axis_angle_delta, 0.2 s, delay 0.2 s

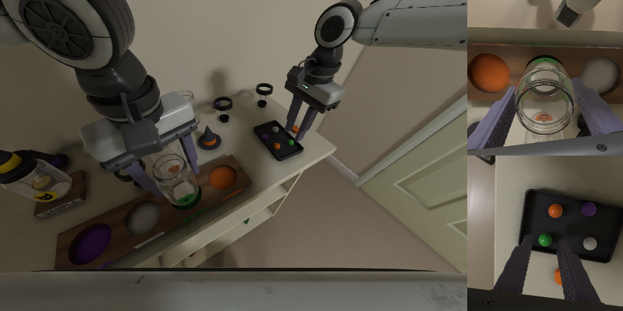R 494 -185 975, 0 -1 -100, 88 47 0, 36. L 308 121 1019, 0 0 -100, -65 76 0, 75. Base. Head 0 52. Camera 145 0 1308, 61 0 -79, 0 -100 0

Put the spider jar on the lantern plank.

right position: 0.1 -0.1 -3.5; rotation: 0.09 -0.05 -0.99 0.9
left position: 0.1 0.1 -2.8; rotation: -0.06 0.06 1.00 0.8; gripper: 6.5
base: 0.0 0.0 0.0
head: -0.1 -0.1
